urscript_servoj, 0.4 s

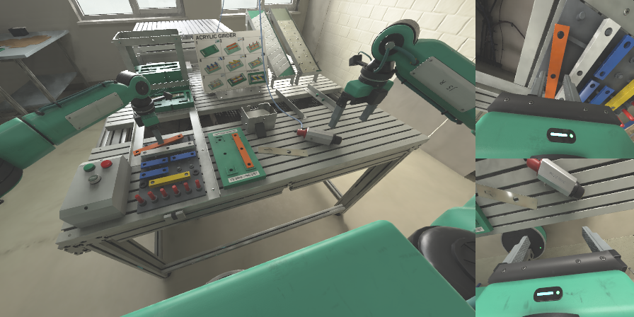R joints 80 83 -57 112 -83 112 -150, 449 -491 181, 0 -1 -100, 0 -100 1, 110. L joints 89 23 -86 71 89 -92 -27, 710 124 53, -1 -2 -100, -96 -27 2, 37. Torso joints 494. Camera 131 -25 484, 65 -20 -74, -30 -95 0
servoj([1.3891, 1.4437, -0.9897, 1.9552, -1.4455, 1.9485, -2.6147]) # right
rq_move(0) # right
servoj([1.5450, 0.4061, -1.4975, 1.2414, 1.5467, -1.6134, -0.4657]) # left
rq_move(170) # left
set_torso([0.494])

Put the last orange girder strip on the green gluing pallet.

servoj([1.5214, 0.3998, -1.5092, 1.2387, 1.5173, -1.5909, -0.4543]) # left
